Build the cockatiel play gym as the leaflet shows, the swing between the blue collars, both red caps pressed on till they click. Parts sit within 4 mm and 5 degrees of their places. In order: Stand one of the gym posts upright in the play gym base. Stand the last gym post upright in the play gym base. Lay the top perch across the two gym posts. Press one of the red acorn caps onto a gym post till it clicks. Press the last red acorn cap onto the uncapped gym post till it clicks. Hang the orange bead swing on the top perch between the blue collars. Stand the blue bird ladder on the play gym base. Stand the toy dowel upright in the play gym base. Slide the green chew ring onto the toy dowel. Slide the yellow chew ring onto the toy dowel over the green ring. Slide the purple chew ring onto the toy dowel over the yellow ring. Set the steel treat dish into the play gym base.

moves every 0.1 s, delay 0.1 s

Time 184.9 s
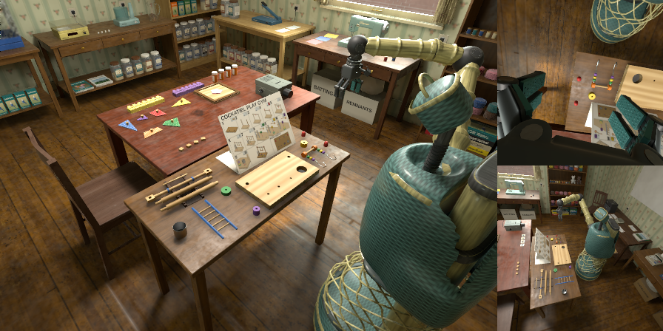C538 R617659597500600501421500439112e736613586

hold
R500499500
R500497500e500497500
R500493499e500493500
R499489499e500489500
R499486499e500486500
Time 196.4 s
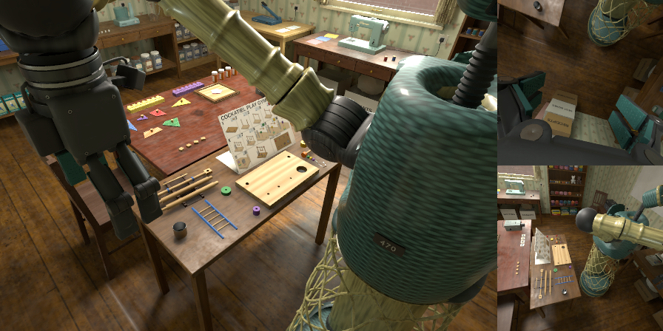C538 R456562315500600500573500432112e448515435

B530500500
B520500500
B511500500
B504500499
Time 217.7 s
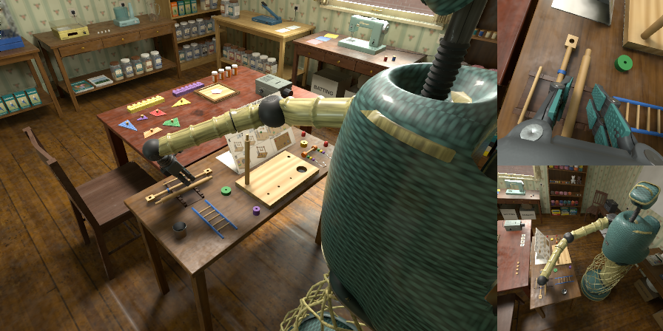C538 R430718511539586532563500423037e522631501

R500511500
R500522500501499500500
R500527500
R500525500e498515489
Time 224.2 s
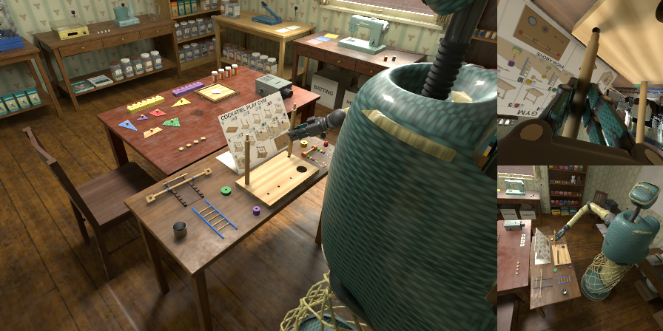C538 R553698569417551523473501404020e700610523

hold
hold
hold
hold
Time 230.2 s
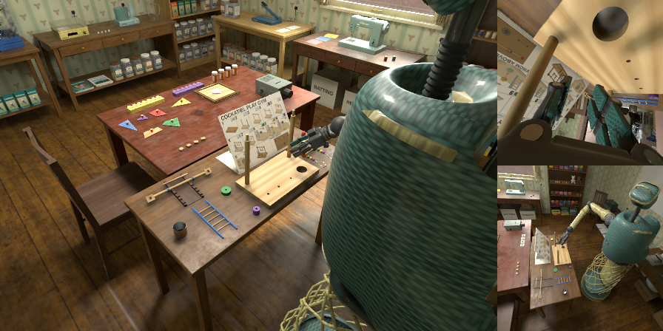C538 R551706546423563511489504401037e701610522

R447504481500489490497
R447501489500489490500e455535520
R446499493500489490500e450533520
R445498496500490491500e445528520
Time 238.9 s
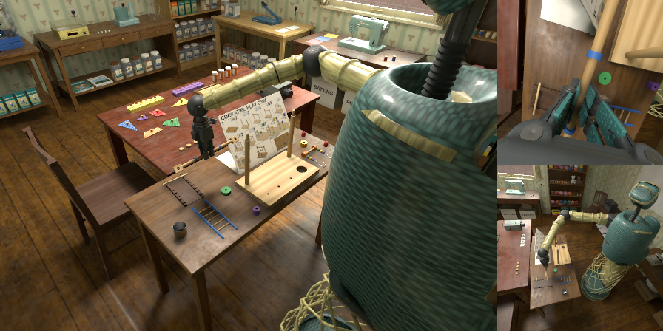C538 R456693525509600501565495424012e564597540

R541464514493496495500
R541463514492497494500e536485512
R540464514491497492500e530487509
R543468513489497490500e531492508
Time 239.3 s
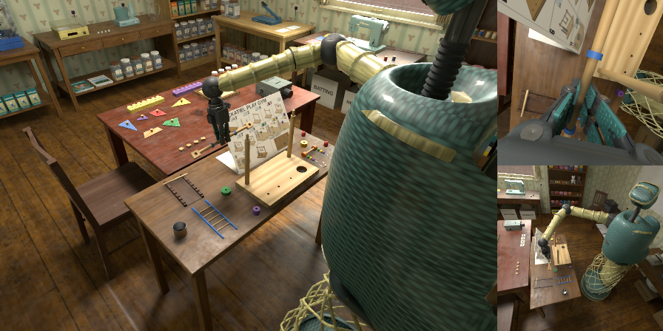C538 R474678531515599493568484428012e581590547

R546472513487498489500
R550477513486499488500
R551478513485500487500e527497505
R551481513485501487500
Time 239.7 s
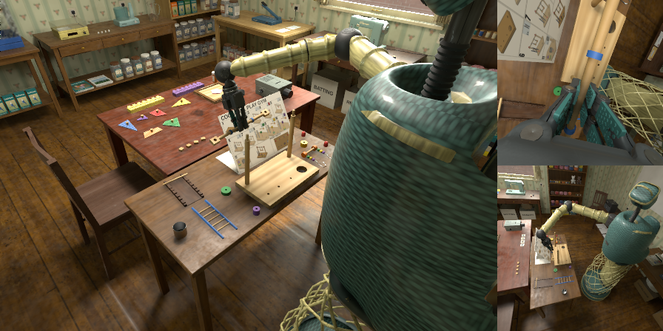C538 R494666537529593476566463435012e594586550

R550484513485501487500e522487502
R548486512486501488500e516473500
R542489511488501489500e511469498
R529498507492501492500e504479498
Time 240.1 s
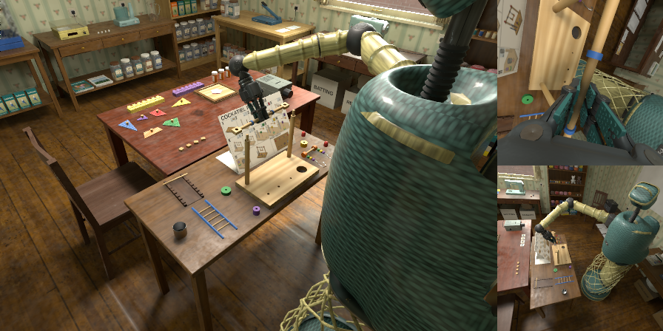C538 R515659542543579457556439444012e605580551

R515507504e499492499
R505508502499500498500e495495499
R501506501e495492498
hold
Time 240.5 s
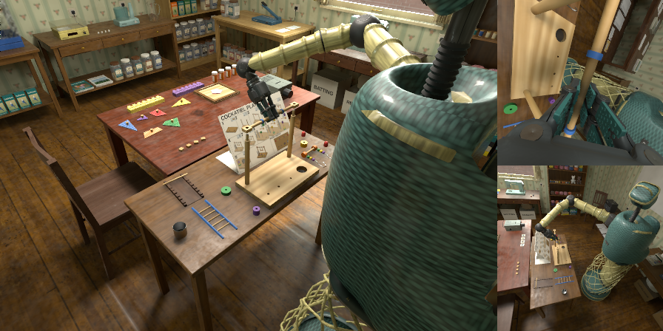C538 R524660544549572451551431448012e605575551

R500500499
hold
hold
R499500499
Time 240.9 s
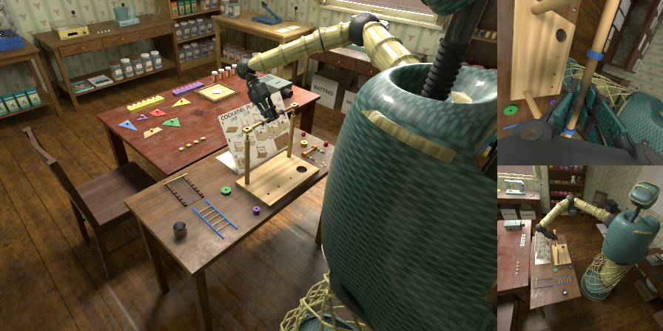C538 R524661544549572451551431448012e605573550

hold
hold
hold
hold
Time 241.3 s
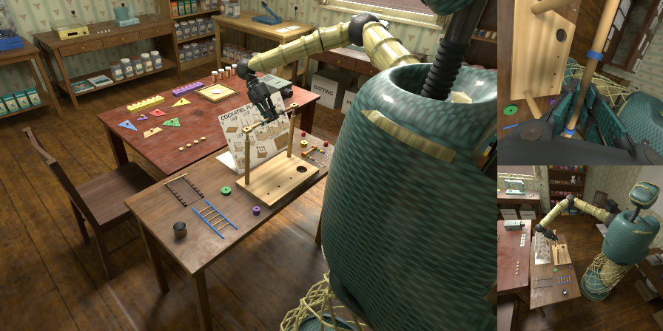C538 R524661544549572451551431448012e604573550

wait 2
R501502499
R501504498500499501500
R500505499
R500505499
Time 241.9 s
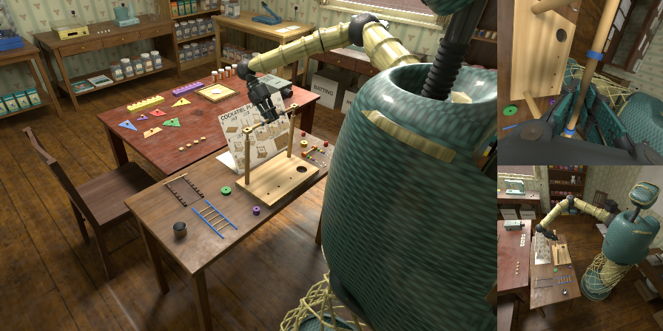C538 R524662544549573451551431449012e605574550

R500506499
R500506499
R500508500
R500509500
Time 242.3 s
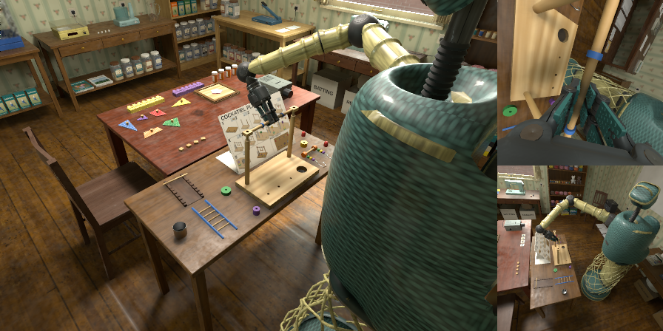C538 R524665544548573451552431449012e604575551

R500511500
R499511499
R499510499
R500508499
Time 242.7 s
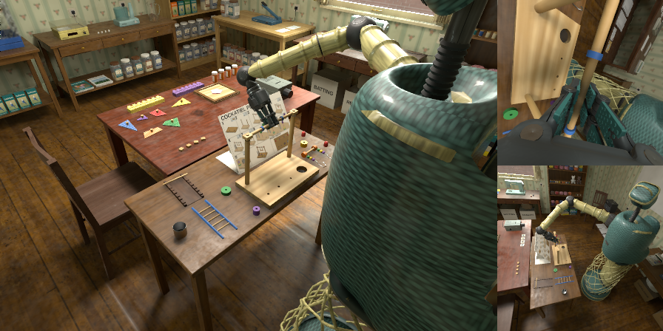C538 R524669544549573451551431449012e603577551

R500504499
hold
hold
R500501500500500500520
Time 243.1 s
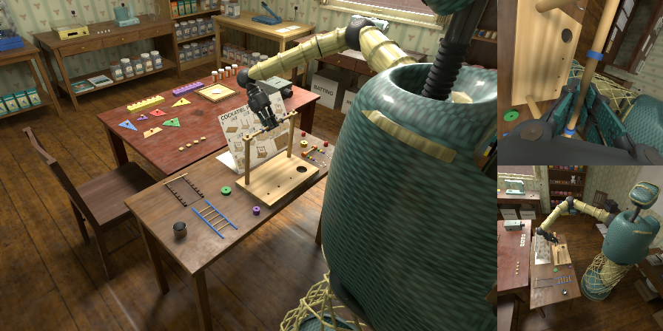C538 R524671544548573452552431449012e602577551

hold
hold
hold
hold
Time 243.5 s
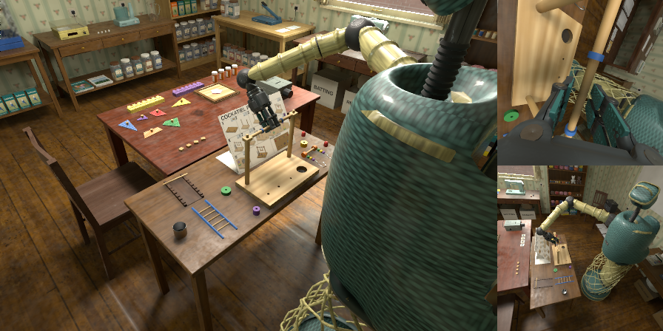C538 R524672544548573451552431449032e602578551

hold
hold
R494491505e497501500
R490481513501501501500
R497474524502502504500
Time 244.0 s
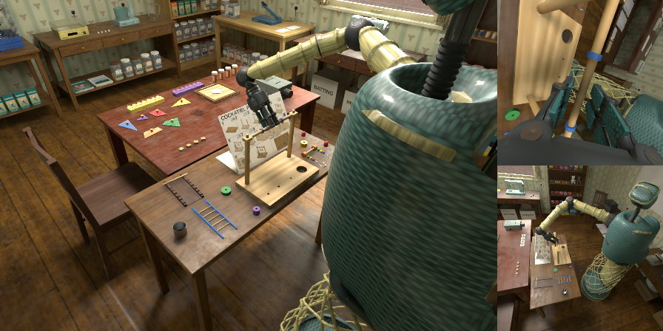C538 R522669546548573452552432448032e602578551

R510472533503502507500
R524475539504503509500e539490502
R532482539505504509503e548493501
R537491537505503509500e550497500
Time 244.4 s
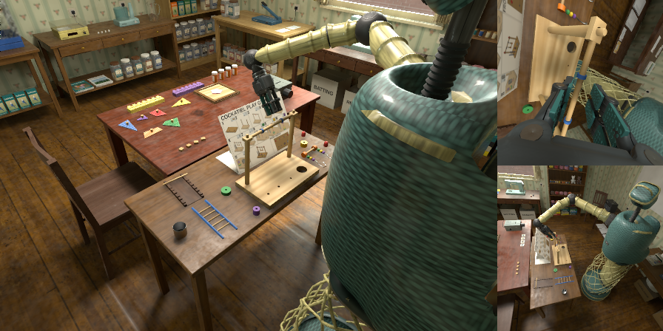C538 R529658561538580454556440443032e611573551

R540496535506502509504e549499499
R543503533506502507500e549503497
R545508531507502506503e548504495
R545514529507501505500e544505494
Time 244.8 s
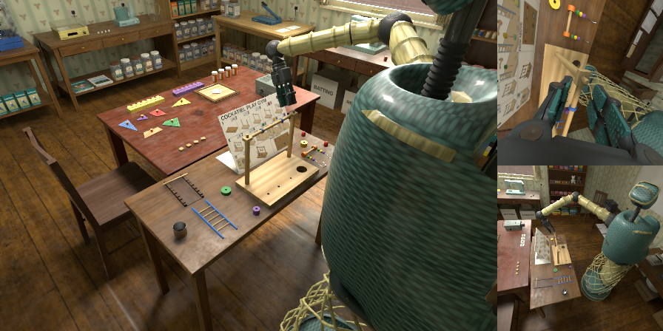C538 R546658576526588459561452436040e633572550

R543519527507500505500e540509494
R542525524507499504500e536512494
R541529521507499503500e534512493
R540533518508500502500e531513493
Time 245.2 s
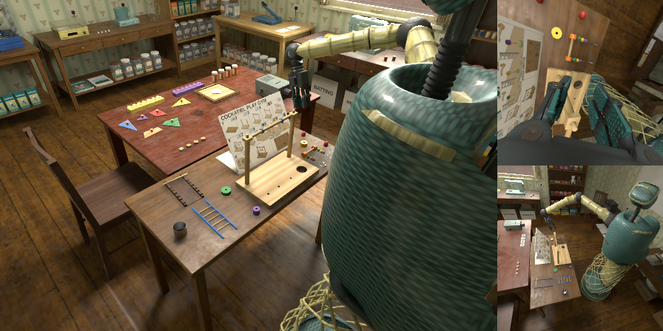C538 R565667587520593468564463432041e650576548

R538536517508500502500e530514492
R536538515508500503500
R535539515509500504500
R534539515509501504500
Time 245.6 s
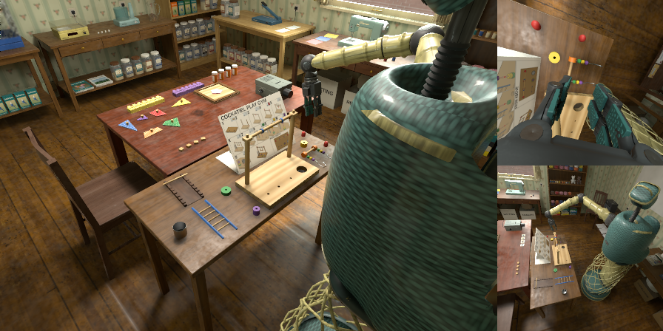C538 R581683595516596479565474429041e663582545

R534539515509501505500
R533539515509502506500
R534540514508503506500e525515489
R531541514508503506500e520516491
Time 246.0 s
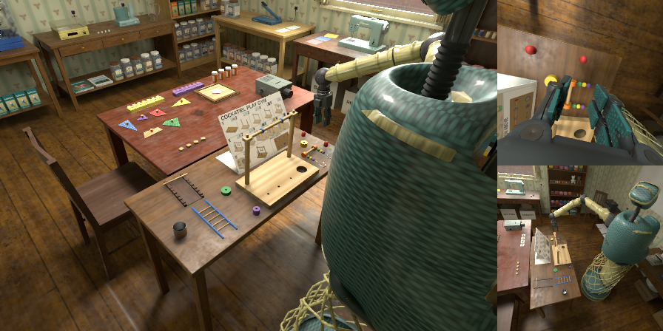C538 R596701601508599490565487425041e674588541

R527540513508503505500e515513493
R517533508506503504500e507509497
R509525504504502503500e502507498
R503516500
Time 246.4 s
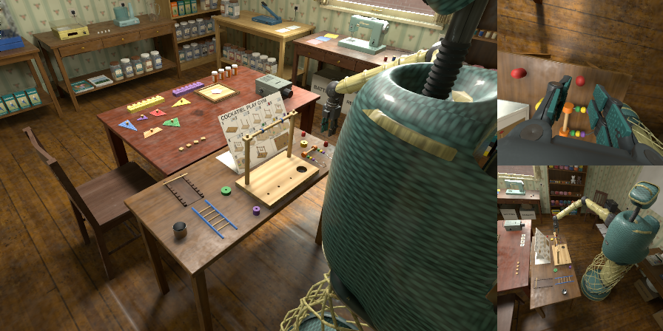C538 R606717606501600499562498422041e679593538

R500508499
R498502498
R497499497
R497498497
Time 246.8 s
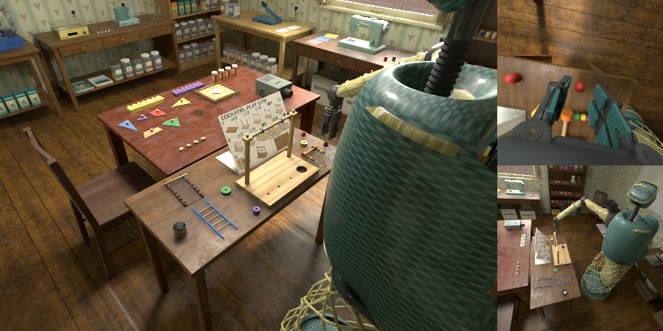C538 R607721607500600500562500421041e679594538

hold
R497499498
hold
hold
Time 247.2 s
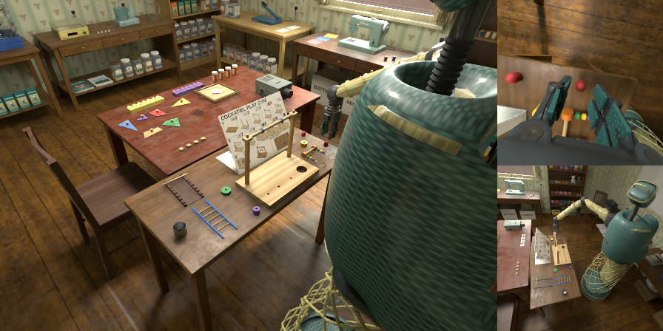C538 R607721607500600500562500421041e679594538

hold
R500500498
R501500498
hold
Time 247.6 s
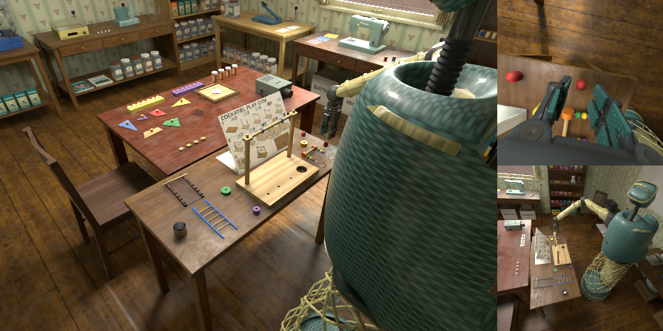C538 R606721607500600500562500421041e679594538

hold
hold
hold
hold
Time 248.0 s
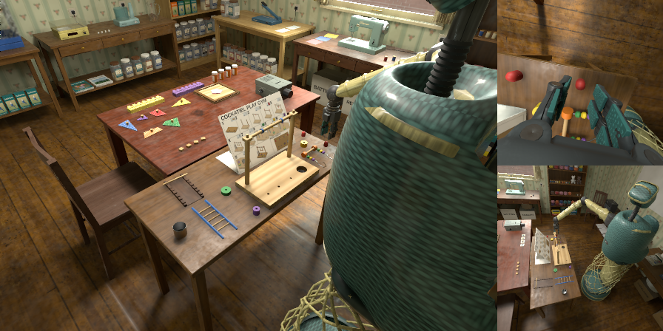C538 R606720606500600500562500421041e679594538

hold
R501502500
hold
hold
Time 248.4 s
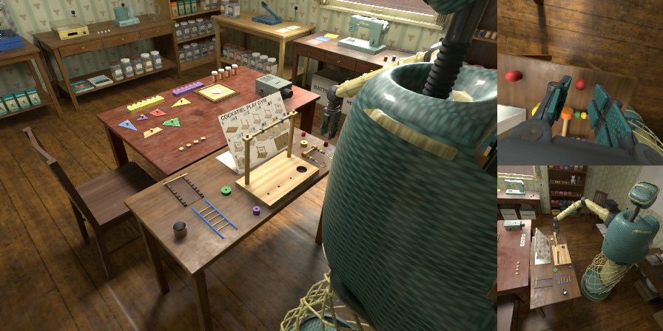C538 R607721606500600500562500421041e678594539

hold
R501511499500501501500
R500522499
R500527499
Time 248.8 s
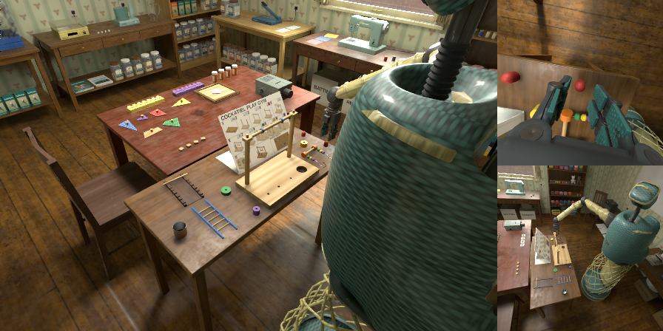C538 R607723606500600500561500421041e678595539

R499526500
R500519499
R500511499
R500506498
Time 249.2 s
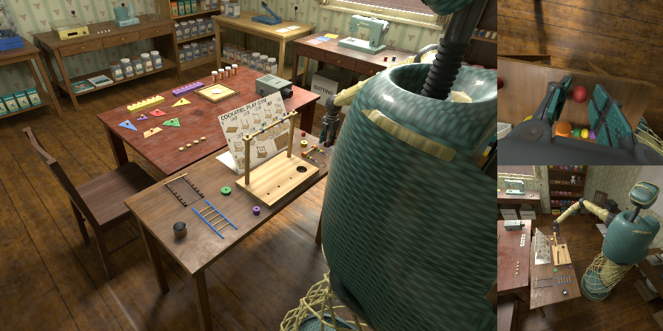C538 R607734606500600500561500421041e672598542

R499503498
hold
hold
hold
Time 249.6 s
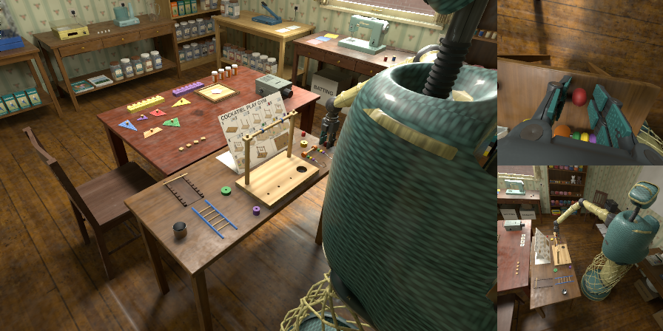C538 R607736606500600500561500421041e671598542

hold
hold
hold
R499498498
R498498498e503504498
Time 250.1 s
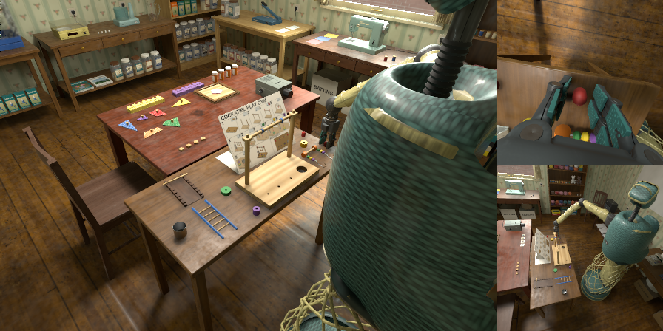C538 R607736606500600500561500421041e671598542

Re501503499
hold
R499499499
hold
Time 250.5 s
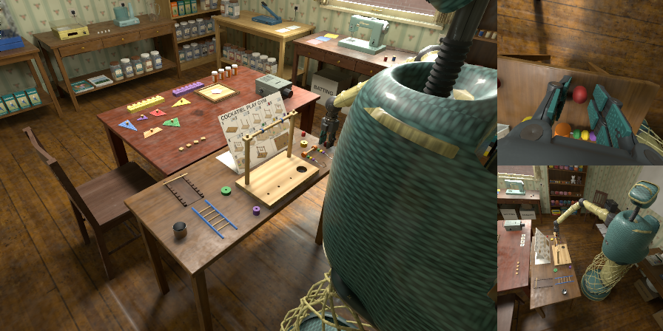C538 R606735606500600500561500421041e672598542

R500499499500500500460
hold
R500500500
hold
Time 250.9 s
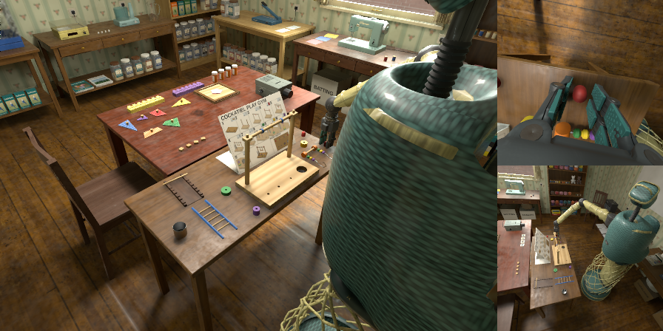C538 R606735606500600500561500421027e672598542

hold
hold
hold
hold
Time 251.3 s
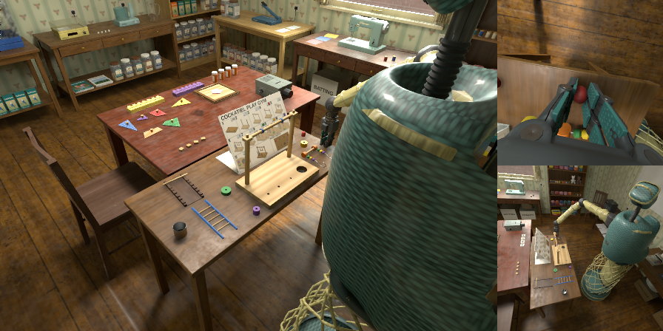C538 R606735606500600500561500421020e671599542

hold
hold
R501500500
R501501500
hold
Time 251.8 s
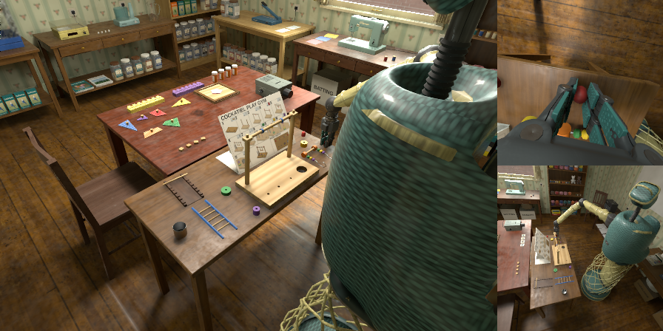C538 R606735606499600500561500421020e671599542

hold
R500488500
R499474499
R494459496499499500500
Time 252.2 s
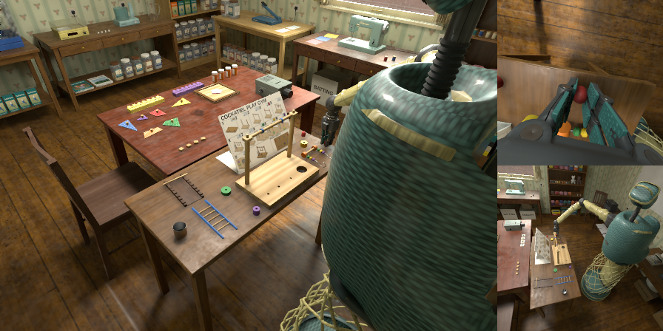C538 R607732606500600500561500421020e672598541

R488451492499497500500e519489491
R481449488499497500500e516491491
R475450485498498499500
R470452483498498499500
